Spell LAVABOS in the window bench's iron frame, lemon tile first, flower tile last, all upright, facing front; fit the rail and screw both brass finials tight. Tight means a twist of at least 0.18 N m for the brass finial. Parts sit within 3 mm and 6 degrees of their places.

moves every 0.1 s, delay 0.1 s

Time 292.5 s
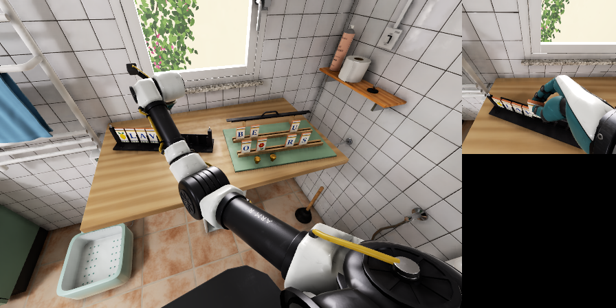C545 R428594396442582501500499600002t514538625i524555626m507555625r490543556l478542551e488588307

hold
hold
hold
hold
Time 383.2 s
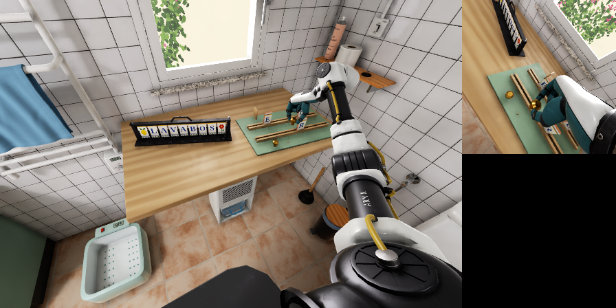C546 R565603408500600500424500565011t515528624i516564625m507545563r490543556l478542551e574582321

R445490509500505500500
R443495509500505500500
R443497510500505500500
R443498509500505500500
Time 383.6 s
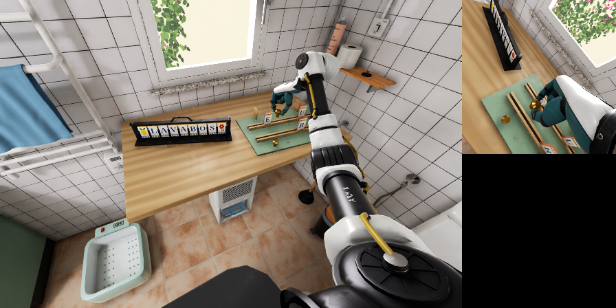C546 R545600411500600500428500570011t515528624i516564625m507545563r490543556l478542551e559585325

R443498509500505500500
R444498509501505500500
R444498510501506500500
R444498510501506500500
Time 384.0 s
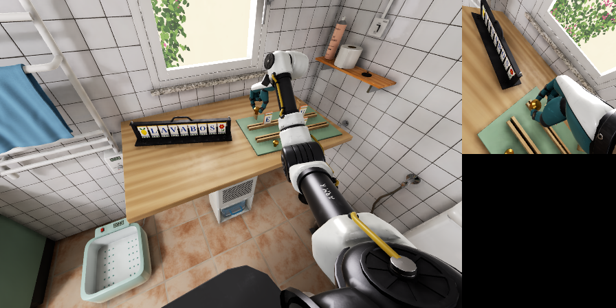C546 R524600415500600500433500575011t515528624i516564625m507545563r490543556l478542551e542585327

R443498509500505500500
R446500509500505500500
R460509506
R477517503501502499500
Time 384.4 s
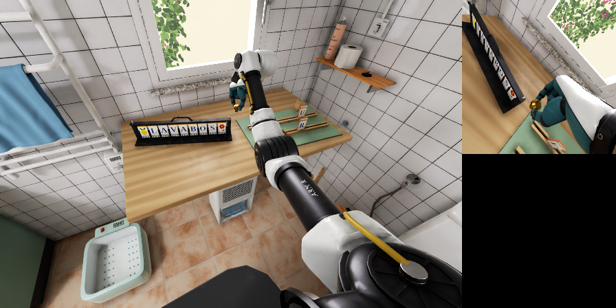C546 R503601419500600499439500579011t515528624i516564625m507545563r490543556l478542551e526580328

R492515500
R498506499501501500500
R500499498
hold
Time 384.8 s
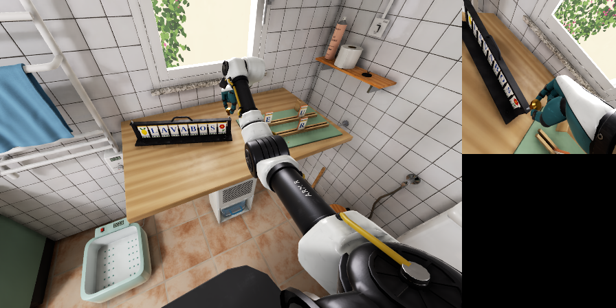C546 R500606420500600500440500580011t515528624i516564625m507545563r490543556l478542551e524582327

hold
R499499498
R500501498
R500502498
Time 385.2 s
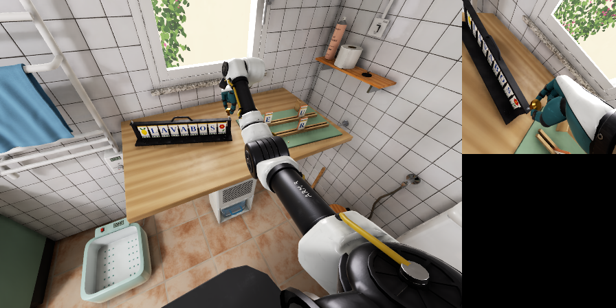C546 R499606420500600500440500580011t515528624i516564625m507545563r490543556l478542551e525582327

R500502499
R500502499
R500502498
R500501498
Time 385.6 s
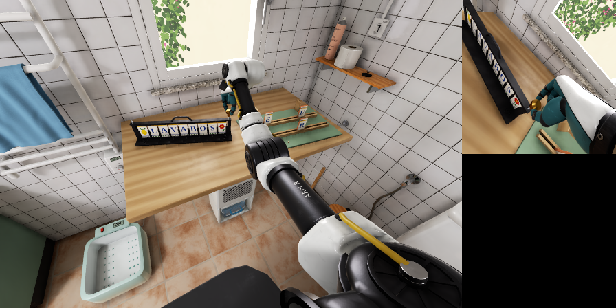C546 R500608420500600500440500580011t515528624i516564625m507545563r490543556l478542551e525583326

R500501498
R500501498
R500502498
R499502498
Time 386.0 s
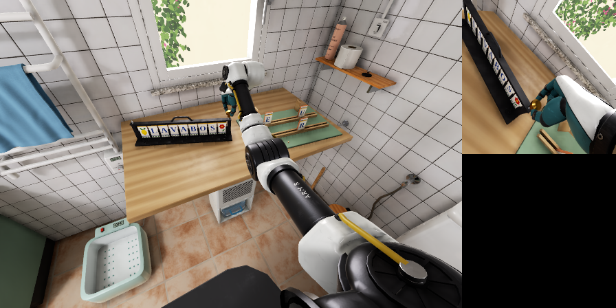C546 R500609420500600500440500580011t515528624i516564625m507545563r490543556l478542551e525584326

R499501498
R499500498
hold
hold
